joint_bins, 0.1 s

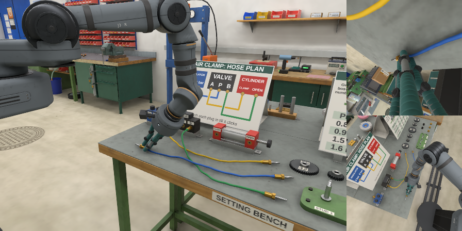R joints 58 -28 76 98 -112 -49 110, 449 -124 869, 2 62 -78, -1 -78 -62, 12. Torso joints 914. Camera -158 -671 1283, 77 54 -34, 57 -82 0

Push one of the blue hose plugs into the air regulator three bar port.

128 128 127 129 128 128 128 0 128
